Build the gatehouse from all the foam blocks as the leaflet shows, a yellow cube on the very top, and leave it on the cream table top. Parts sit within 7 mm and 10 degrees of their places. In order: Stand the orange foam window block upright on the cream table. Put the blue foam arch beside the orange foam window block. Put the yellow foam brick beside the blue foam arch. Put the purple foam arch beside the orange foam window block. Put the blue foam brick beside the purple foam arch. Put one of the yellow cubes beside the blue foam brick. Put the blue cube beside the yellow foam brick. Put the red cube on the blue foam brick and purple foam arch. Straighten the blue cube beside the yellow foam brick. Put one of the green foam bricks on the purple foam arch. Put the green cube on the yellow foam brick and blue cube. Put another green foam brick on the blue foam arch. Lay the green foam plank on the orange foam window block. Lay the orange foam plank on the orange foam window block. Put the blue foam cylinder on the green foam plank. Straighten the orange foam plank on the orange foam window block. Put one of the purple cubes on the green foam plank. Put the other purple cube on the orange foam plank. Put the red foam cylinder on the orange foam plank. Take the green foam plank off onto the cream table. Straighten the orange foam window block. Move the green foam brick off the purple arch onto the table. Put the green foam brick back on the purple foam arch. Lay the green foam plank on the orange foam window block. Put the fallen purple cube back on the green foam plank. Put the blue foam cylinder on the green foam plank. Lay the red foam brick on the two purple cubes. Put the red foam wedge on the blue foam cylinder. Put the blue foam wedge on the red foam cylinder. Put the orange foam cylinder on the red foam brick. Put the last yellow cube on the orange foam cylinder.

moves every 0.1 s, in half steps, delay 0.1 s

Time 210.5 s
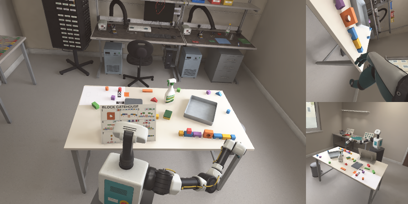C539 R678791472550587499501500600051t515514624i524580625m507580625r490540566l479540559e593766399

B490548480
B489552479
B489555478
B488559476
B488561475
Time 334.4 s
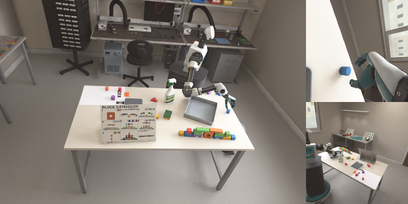C539 R715801610520587454592500540051t515514625i524580626m506580625r490541566l478539559e613783645

R503550497
R500540500
R499528503
R499514503
hold
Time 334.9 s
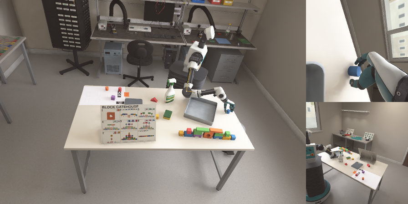C539 R715809610520587454592500540050t515514625i524579626m506579625r490541566l478539559e613789649

hold
hold
Rt500505500i500495500m500495500
hold
Rt500505500i500495500m500495500
Rt500504500i500494500m500495500
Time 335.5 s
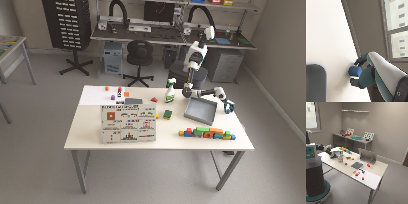C539 R715809610520587454592500540041t515519625i523575626m506575625r490541566l478539559e614789649

Rt500504500i500494500m500495500
Rt500504500i500494500m500495500
Rt500505500i500494500m500495500
Rt500505500i500494500m500495500
R499498503t500500499i500499499m500495500
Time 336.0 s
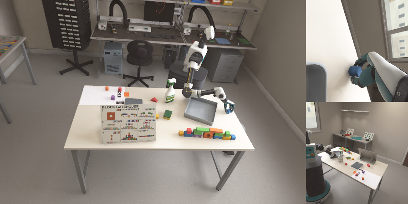C539 R715809610520587454592500540028t515524625i524568626m506566625r490541566l478539559e614789649

Ri500499499m500495500
Rm500495500
Ri501500500m500495500
Rm500495500
Rt500504500i500499500m500499499
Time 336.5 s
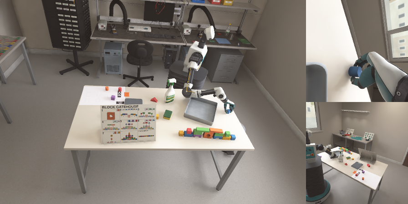C539 R715809610520587454592500540028t515521624i524568625m506560626r490541566l478539559e613789649

Rt500509499i499497499m500499498r500500498l501500498
Rt501513498i499495499m500497498r500500497
R499488503t501511498m500495498l501501497
R501470502t501509498i500495499r500500497
R498450496498504501500t500506499r500500497l501500498
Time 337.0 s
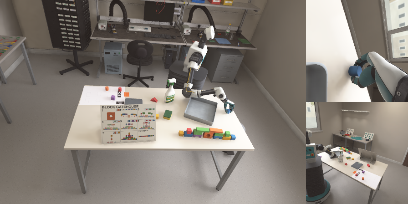C539 R715807610520587454592500539025t515525624i524567625m507561625r490541562l479540556e613788648

R493434488498512501500l500500498
R482432471499522503500m499496499r500500497l500500498
R469442450500532504500l500500498
R459454432500540504500
R453462422500544504500t501508499r500501497l500501498
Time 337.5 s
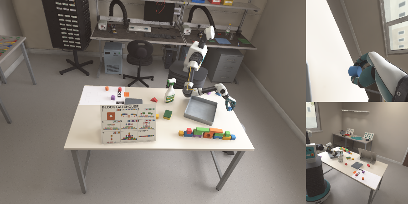C539 R708794599507587451598502517025t515524624i524567625m506560625r490541559l479540553e611778641

R455464421500544504500
R455464421498544505500
R455464421499544507500
R455464421499544507500t501508498r500501499l500501499
R453464422498544505500t501510497
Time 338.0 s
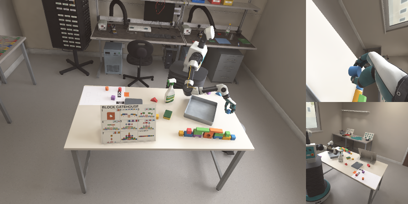C539 R697787581487587452599507485025t515524624i524567625m506560625r490542557l478541552e611770636

R453466422498544505500t501511497i499495499m500496498
R451466421498544505500i499494499m500495498r499501499
R451468423500544504500
R445470423498544505500
R438472428497542503500
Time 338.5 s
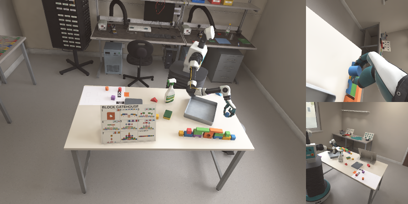C539 R683779560466586461585510448024t515525624i524567625m506560625r490543556l478542551e621770634

R432478433496542502500
R425482438495544498500
R419488444495544498500
R414492449495544498500
R410496454495544498500t500508499i499495499m500496499
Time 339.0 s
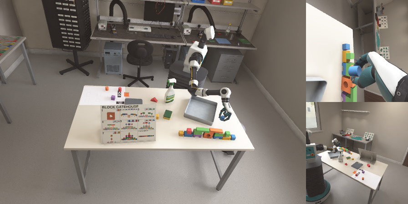C539 R664777546455585474561507421024t515525624i524567625m506560625r489543556l478542551e621765631

R408500460495544498500t500507499m500497499
R408502464495544498500
R406502465495542498500i500496499
R404504466495542498500
R404504466495544498500
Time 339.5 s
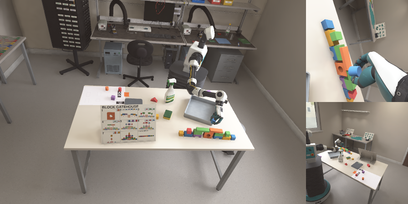C539 R642779538450586488529503404025t515524624i524567625m506560625r489543556l478542551e615760630

R407504467495544498500
R412504469495542498500
R422504473496534500500t501509498i499495499
R436500481497528499500t501511498
R459498489497518499500i499494498m500496498
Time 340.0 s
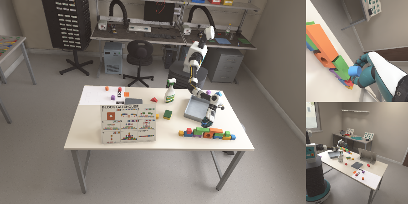C539 R624780531450587500501500400025t515524624i524567625m506560625r489543556l478542551e620758629

R480498498t501512497i499493498m500494498
Rt501508499i499494499m500496499
R498496505
hold
hold
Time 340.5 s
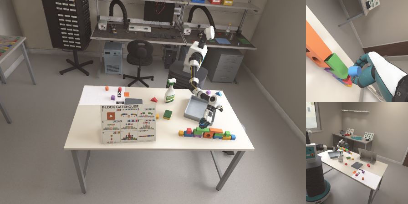C539 R622780530450587501498500400025t515524625i524567626m506560626r489543556l478542551e621757628

hold
hold
hold
R497496508
hold
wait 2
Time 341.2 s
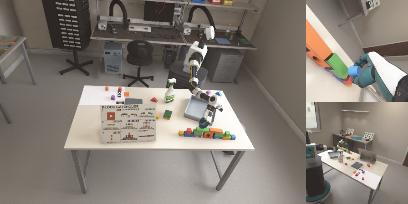C539 R622780530450587501498500400025t515524625i524567626m506560626r489543556l478542551e620758628

R493508505
R487522505
R485528506
R489522505
R495516504
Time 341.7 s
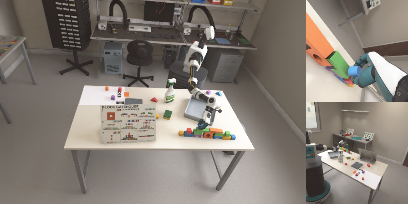C539 R620786530450587501498499400025t515524625i524567626m506560626r490543556l478542551e617758629

R498512505
R498506505
R498500505
hold
hold
Rt500505499i500497499m500498499
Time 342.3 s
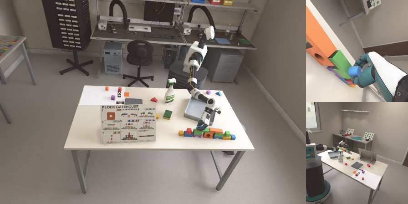C539 R620787530450587501498499400025t515524625i523567626m506560626r489543556l478542551e616759629

Rt500501500i500499500m500499500
Rt500498500i500502500m500502500
Rt500496500i500505500m500505500
Rt500490499i500511499m500514499r500499502l500499501
Rt500489500i500512500m500519500r501497503l501497503
Rt500495500i500508500m500514500r500498506l500499504
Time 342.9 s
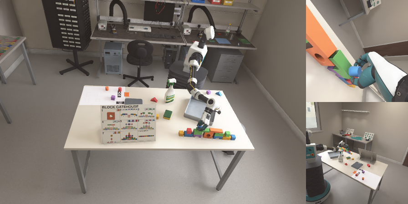C539 R620788530450587501498500400041t515517624i524574625m506570625r490542557l478541551e617759629

Ri500503500m500506500r500499504l501499503
Rl500501504
Rr500500502l501499504
R498488505r500500502l501499504
R498474505r500500502
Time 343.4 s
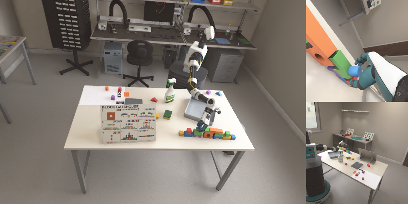C539 R620788530450587501498500400051t515514625i524580625m506579625r490540562l479539558e616759629

R504456505499502498500r500500502l500500501
R513442505500502494500r500500502
R535448507499502487500r500500502
R566468508499502481500
R591490506498504475500
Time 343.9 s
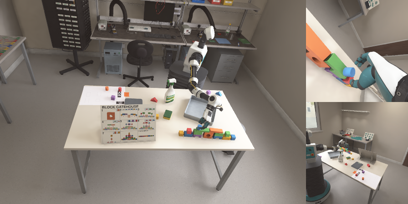C539 R626778531456590501496499400051t515514625i524580625m506579625r490540566l478539559e622757628

R604504507499506470500
R602506506499506470500
R594508507499504472500
R580506506499504477500
R563504507500502483500
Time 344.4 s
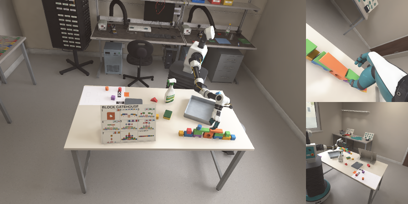C539 R648780531476597502493500400051t515514625i524580625m506579625r490540566l478539559e639757628

R541502505498502490500
R519498505
R504496505498500496500
hold
hold
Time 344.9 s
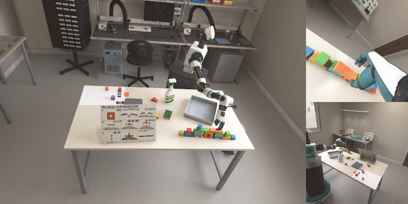C539 R656781531483599501492500400051t515514625i524580625m506579625r490540566l478539559e642757629

hold
R499520503501500502500
R501542502
R503556503
R502548504
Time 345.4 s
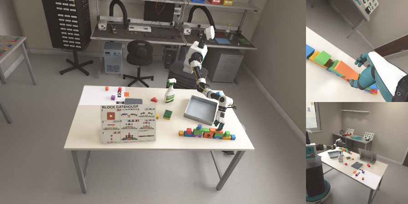C539 R656786531482598502492500400051t515514625i524580625m506579625r490540566l478539559e642759629

R500536504
R498526505
R498512505
hold
hold
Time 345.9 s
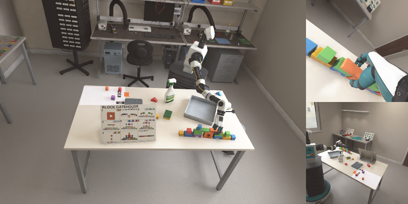C539 R657794531482598502492500400051t515514625i524580625m506579625r490540566l478539559e642761630

hold
Rt500505500i500495500m500495500
hold
Rt500505500i500495500m500495500
Rt500505500i500495500m500495500
Rt500504500i500495500m500495500
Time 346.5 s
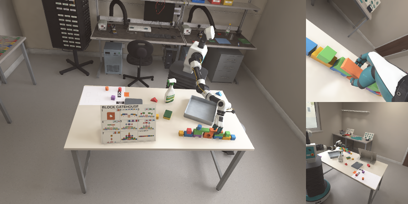C539 R657794531482598502492500400039t515519625i524574625m506573625r490540566l478539559e642761630

Rt500504500i500495500m500495500
Rt500505500i500495500m500495500
Rt500501500i500495500m500499500
Rt500502499i500499500m500499499
Rt501507498i499498499m500497498r500500499l500500499
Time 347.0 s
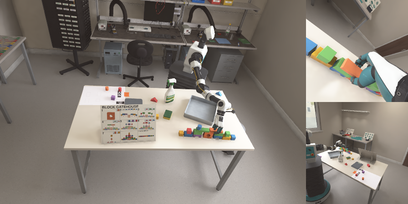C539 R657794531482598502492500400033t515521625i524568626m506569626r490540566l478539559e642761630

Rt501512497i499497499m500495498r500500497l501500497
Rt501513498i499495499m500494499
R498490505r500500497l501501497
R497476503m500494498r500500497l501501497
R494460502
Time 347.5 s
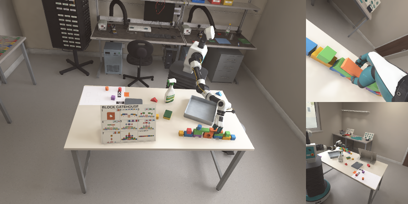C539 R657793531482598502492500400031t515523624i523569625m506569626r490540562l479540555e642761630

R492446501500498500500r500500497l500500498
R492442501500496500500
R490444502500492500500r500501497l500500498
R493458503500492500500
hold
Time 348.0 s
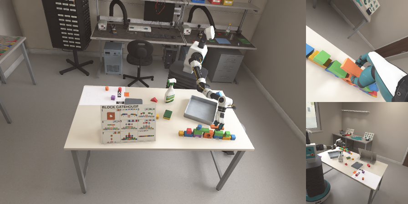C539 R655782530482598501496500400031t515523624i523569625m507569625r490541558l479540552e641756628

R498490505499498498500r500501498l500501499
hold
hold
Rr499502499l500501499
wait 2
R502516504
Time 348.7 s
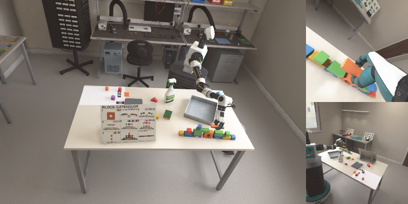C539 R655781530483599501497500400031t515523624i523569625m507569625r490543556l478542551e640756628

R504536505500498500500
R504548505
R502542504
R500534504
R498526505
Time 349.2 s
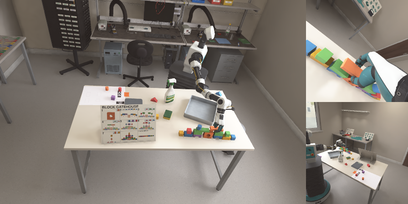C539 R656790530483598501498500400031t515523624i523569625m507569625r490543556l478542551e640760629

R496518506
R497512503
R497504503
R498500505500498500500
hold
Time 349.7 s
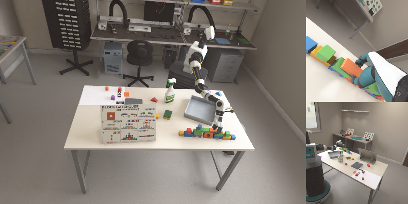C539 R655794530483599501497500400031t515523624i523569625m507569625r490543556l478542551e639761630

hold
hold
Rt500506499i500497499m500497499
Rt501500500i500500501m500499500
Rt500498500i500502500m500502500
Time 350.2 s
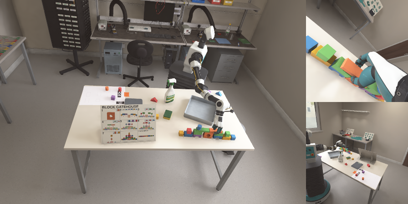C539 R655794530483598501498500400033t515522625i524570626m507569625r490543556l478542551e639761630

Rt500496500i500504500m500504500
Rt500491500i500511499m500511500r500499502l500499501
Rt500491500i500509500r501496503l501497503
Rt500495500m500506500r500499505l500499504
Rr500499504l501499503
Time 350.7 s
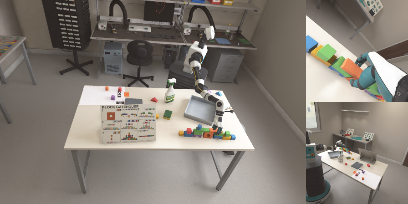C539 R655794530483598501498500400052t515513625i524580626m507580625r490541560l478540554e639761630

Rr500501505l501500506
Rr500499505
R500486504
R500470504r500500502
R500446506499502498500r500500501
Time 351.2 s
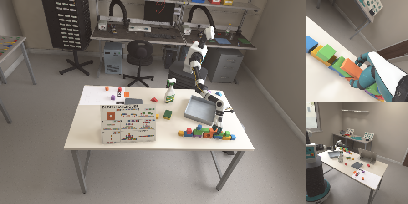C539 R656792530483598501498500400052t514513625i524580626m507580625r490540565l479539559e639761630

R504424509
R514404514500502494500
R528392521499504492500
R541384527498506490500
R547382531500506489500
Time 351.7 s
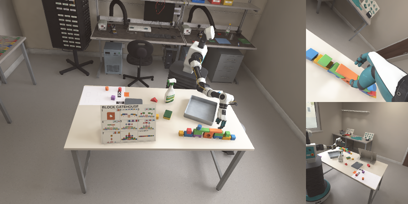C539 R662769533489599500495499400052t514513625i524580626m507580625r490540566l479539559e643754628

R549382530500506489500
R547384531501504491500
R549384530501504491500
R547384531498506490500
R544392529498506490500
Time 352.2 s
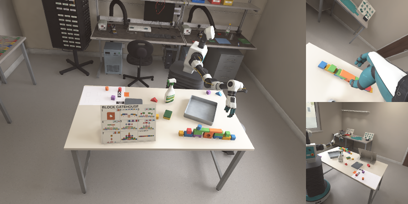C539 R674742539497600500490500400052t514513625i524580626m507580625r490540566l479539559e658738629

R537406526499504492500
R525434518500502496500
R511464511
R502488506
hold
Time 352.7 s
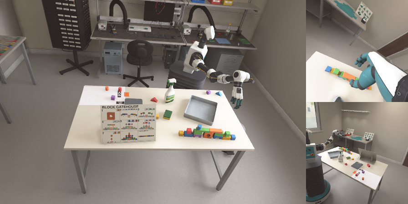C539 R679731542500600500489500401052t515513625i524580626m507580625r490540566l479539559e664726631

hold
hold
B498500495
B494501487
B489501476
B484501467
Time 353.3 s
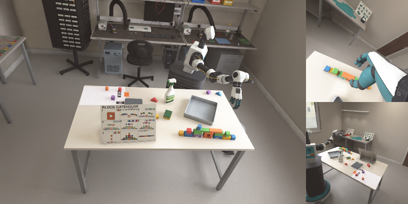C539 R673732541499600500487500401052t515513625i524580626m507580625r490540566l479539559e658726631

B480502458
B476503449
B472504440
B469504434
B466505428
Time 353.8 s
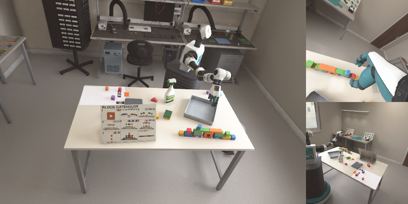C539 R618732547500600500467500406052t515513625i524580626m507580625r490540566l479539559e623727638

B464505424
B462505419
B461506417
B461506415
B461506415
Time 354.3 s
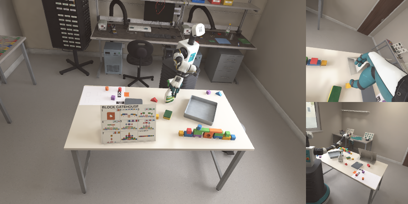C539 R544732574500600500441500419052t515513625i524580626m507580625r490540566l479539559e576726659

B461506417
B462506419
B463505422
B466505427
B469504433
